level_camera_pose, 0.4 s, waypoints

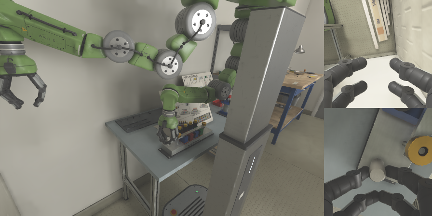R 46 478 680, 0 100 0, 89 0 -45, 16, tips 18 -16 146, 18 15 146, -18 6 142, -18 -5 143. L -431 208 486, -1 100 0, -87 -1 -49, 30, tips 19 23 147, 18 -23 147, -18 -23 146, -18 23 147. Base. Camera 551, 2 40 92, 100 -4 0
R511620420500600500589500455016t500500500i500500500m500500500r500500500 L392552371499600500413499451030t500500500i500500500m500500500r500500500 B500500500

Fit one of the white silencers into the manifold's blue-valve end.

R509620423500600500520500402001t500517492i500476489m500487494r500513494 L392552371499600500413500451029m500500499
